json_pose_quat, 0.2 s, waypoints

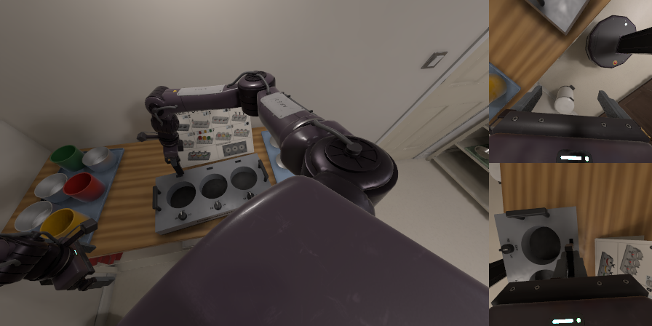R 596 -165 187, 10 18 -98, 85 -53 -1, 11. L 436 194 214, 0 -1 -100, -100 -1 0, 110. Base. Head -49 55. Camera 105 -54 760, 37 -43 -82, -76 -65 0
{"right": {"position": [0.596, -0.165, 0.187], "rotation": [0.056, -0.871, -0.479, -0.090], "gripper": 0.011}, "left": {"position": [0.436, 0.194, 0.214], "rotation": [0.003, 0.710, -0.704, 0.002], "gripper": 0.110}, "base": [0.000, 0.000, 0.000], "head": [-0.861, 0.962]}

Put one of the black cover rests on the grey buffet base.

{"right": {"position": [0.596, -0.165, 0.186], "gripper": 0.000}, "left": {"position": [0.435, 0.194, 0.214]}}
